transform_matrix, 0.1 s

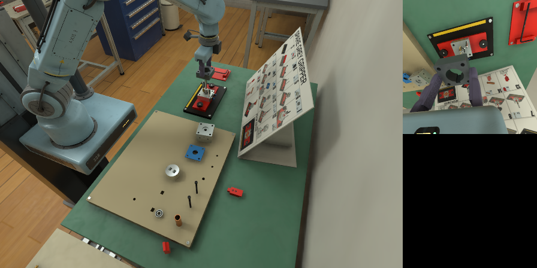R 450 375 134, -1 0 -100, 1 100 0, 53. Base. Camera 712 -303 602, -26 58 -77, 92 38 -2
matrix: -1.000 0.010 -0.008 0.450 0.010 1.000 0.000 0.375 0.008 0.000 -1.000 0.134; gripper: 0.053
base: 0.000 0.000 0.000

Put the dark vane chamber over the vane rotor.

matrix: -1.000 0.012 -0.006 0.450 0.012 1.000 0.003 0.376 0.006 0.003 -1.000 0.109; gripper: 0.043
